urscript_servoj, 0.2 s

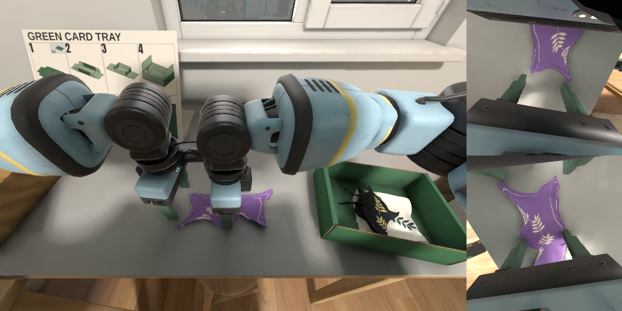R joints 131 13 -92 106 94 -88 2, 434 12 793, 0 0 -100, 100 2 0, 72. L joints 127 36 -85 119 93 -94 -13, 443 118 807, 0 -1 -100, -99 12 -1, 69. Torso joints 247. Base. Head 0 46. Camera 241 0 1148, 70 0 -72, 0 -100 0
servoj([2.2863, 0.2212, -1.5973, 1.8475, 1.6403, -1.5419, 0.0289]) # right
rq_move(88) # right
servoj([2.2182, 0.6219, -1.4795, 2.0782, 1.6215, -1.6393, -0.2288]) # left
rq_move(96) # left
set_torso([0.247])
set_base([0.000, 0.000, 0.0000])
set_head([-0.0010, 0.7987])

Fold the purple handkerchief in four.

servoj([2.2654, 0.2189, -1.6195, 1.8457, 1.6214, -1.5277, 0.0273]) # right
rq_move(86) # right
servoj([2.2067, 0.6192, -1.4822, 2.1043, 1.6206, -1.6394, -0.2684]) # left
set_base([0.000, 0.000, 0.0005])
